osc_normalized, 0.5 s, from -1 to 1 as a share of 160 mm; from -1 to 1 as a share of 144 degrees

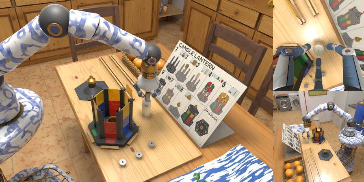R 511 -364 116, 18 14 -97, 10 -99 -12, 51, tips 0 -33 147, 29 17 146, -29 17 146. Base. Camera -147 -806 763, 63 48 -61, 62 -78 3

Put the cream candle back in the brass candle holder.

[-0.002, 0.001, -0.122, 0.000, 0.000, 0.000, 0.75, 0.000, 0.174, -0.090, -0.209, -0.120, -0.134, 0.205, -0.119, -0.134, 0.000, 0.000, 0.000]
